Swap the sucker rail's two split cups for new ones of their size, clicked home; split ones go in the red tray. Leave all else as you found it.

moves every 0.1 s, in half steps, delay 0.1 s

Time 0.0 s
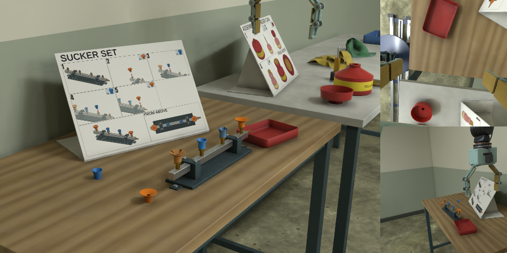C518 R573556645500600500418500557176e657394618

hold
B503500500
B512500500
B524500500
B537500501
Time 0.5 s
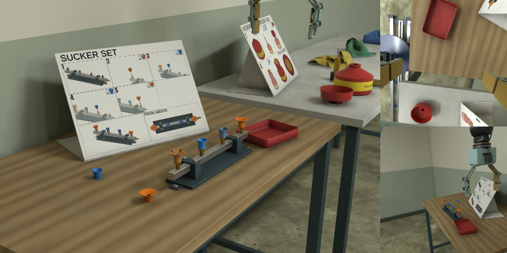C518 R571556643500600500418500557176e657394617

B547500501
B555500501
B560500501
B563500501
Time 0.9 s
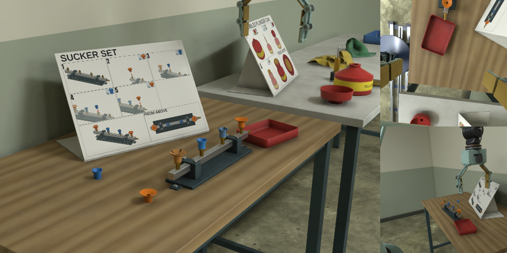C518 R560556626500600500418500557176e646394602

B564500501
B562500501
B557500501
B550500501
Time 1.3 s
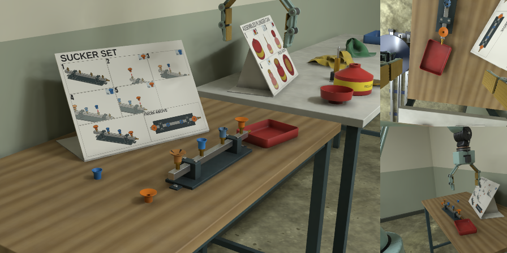C518 R545556604500600500417500556176e632394580

B541499501
B531499501
B518500500
hold
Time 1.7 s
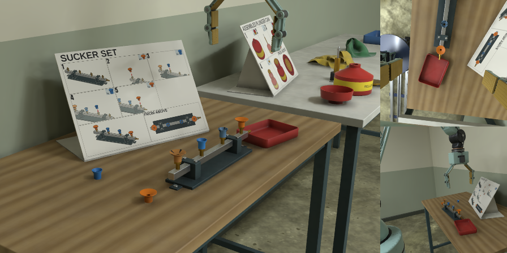C518 R536557591501600500417500556176e621394566

hold
hold
hold
hold
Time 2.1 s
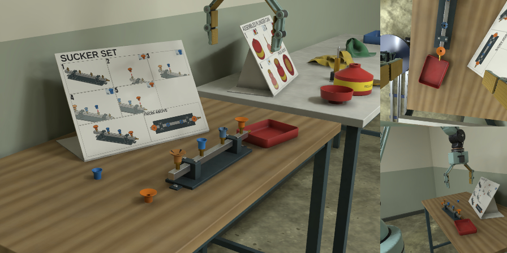C518 R536556591500600500417500556176e620394565

R490520482500500500460
R479542465500500500460
R470566445500500500460
R465576436500500500460
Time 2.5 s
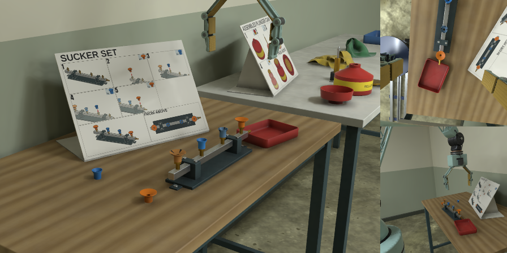C518 R533562586500600500417500556168e617395564

R464580432500500502460
R462580432500500502460
R467576436498500502460
R468572443497500504460
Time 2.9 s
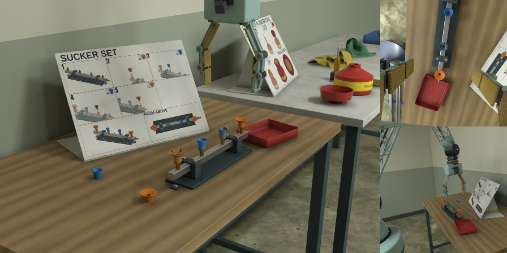C518 R526578572501600501418501557136e602403560

R478562460497500504460
R490544474497500504460
R496524489497500504460
R498508498498500502470
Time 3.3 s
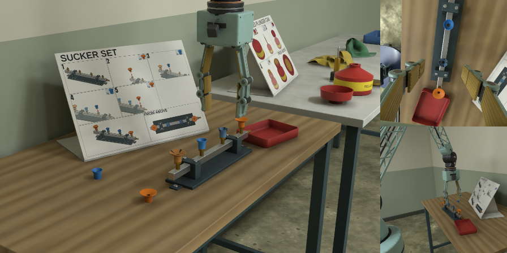C518 R522590565501600501418500557083e591410556

hold
hold
hold
hold
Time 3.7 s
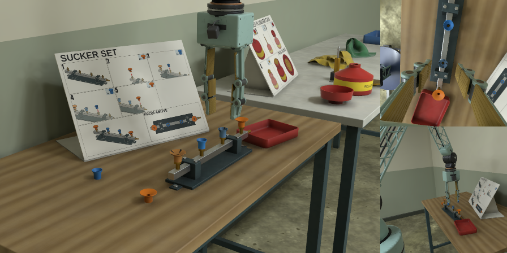C518 R521590565500600500418500557060e590410556

R502526498
R503552496
R501560496
R500542498500500502476
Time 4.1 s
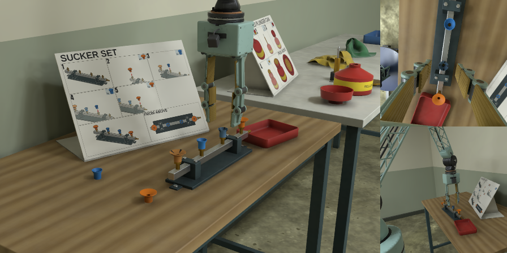C518 R522597564501600500418501557060e587413557

R502526500
R502518502
R500510500
hold
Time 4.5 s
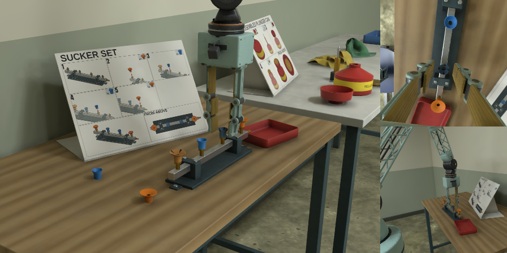C518 R522602565500600500418500557040e582416557

hold
R500500500500500500464
hold
hold
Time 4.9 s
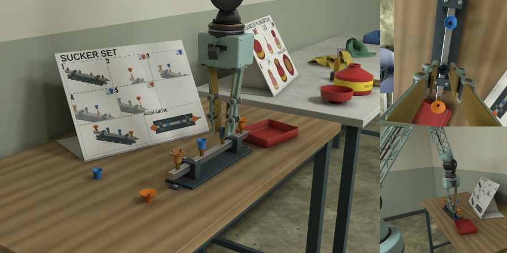C518 R522603564500600500418500557025e582416557

hold
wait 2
R500488500
R502476502
R510456512
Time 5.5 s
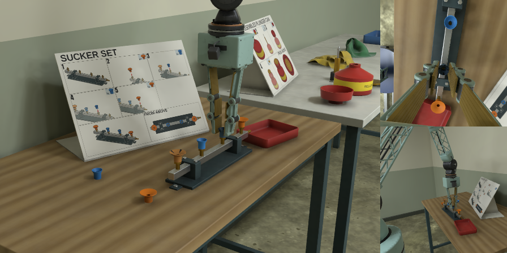C518 R522602564500600499418500557024e582416557

R521448525
R539456548
R555478567
R563498580
